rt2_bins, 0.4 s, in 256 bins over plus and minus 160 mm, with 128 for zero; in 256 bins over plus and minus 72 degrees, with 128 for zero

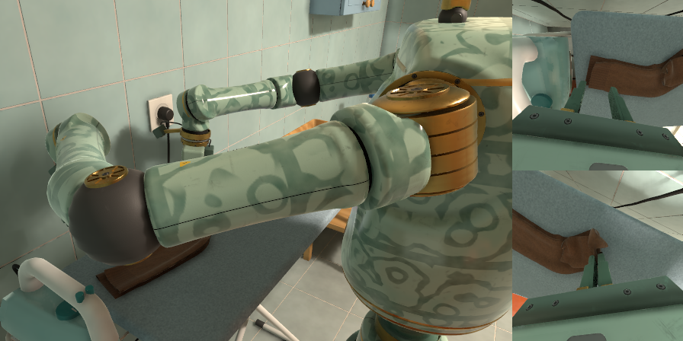R 532 -12 959, 7 10 -99, 50 -86 -5, 4. L 529 256 975, -1 -9 -100, -31 -95 9, 42. Base. Camera 42 662 1416, 38 -81 -44, -90 -44 3

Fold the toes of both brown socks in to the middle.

0 113 162 102 121 132 114 241 128 128 128 128 128 128 158 128 128 128
